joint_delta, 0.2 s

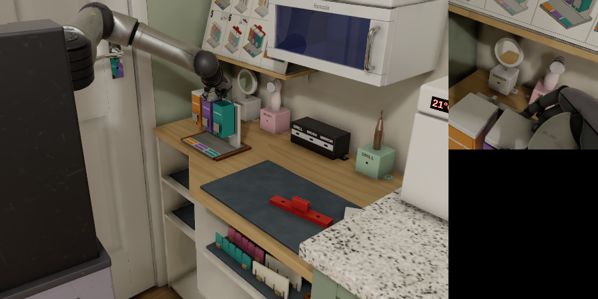R joints 99 25 -70 99 -40 61 130, 313 -635 908, 56 4 -83, 8 -100 0, 26, tips 13 13 104, 13 65 105, 5 37 60, -8 34 53. Torso joints 767. Base. Camera -837 43 1365, 77 -48 -43, -53 -85 -1

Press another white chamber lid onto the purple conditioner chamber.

R493503510495508496495485t503532491i504469489m500500497r500500498 B500500500
